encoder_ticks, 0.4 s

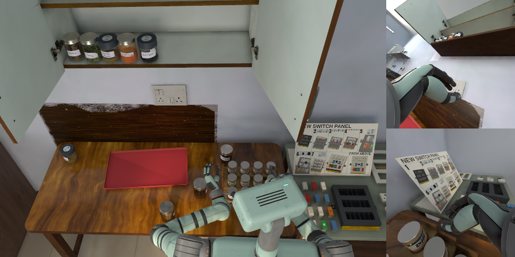R joints 35 13 -27 87 120 106 -79, 603 -185 870, 73 12 -67, 9 -99 -8, 15, tips 13 25 104, 18 53 105, 3 53 106. L joints 34 36 -56 109 76 104 -62, 527 165 1032, 98 -19 6, -12 -80 -59, 15, tips 13 -25 105, 17 -53 105, 4 -53 105. Torso joints 265. Base. Camera -396 160 2267, 68 7 -73, 6 -100 -4
2451,2193,1740,3040,3411,3257,1146,15,13,25,104,18,53,105,3,53,106,2435,2461,1412,3294,2918,3230,1345,15,13,-25,105,17,-53,105,4,-53,105,265,0,0,2048

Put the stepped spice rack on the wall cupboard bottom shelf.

2463,2191,1726,2966,3448,3187,1220,15,13,26,104,18,53,105,3,53,105,2446,2319,1485,3222,3111,3324,1233,15,13,-26,105,17,-53,105,4,-53,105,266,0,0,2048
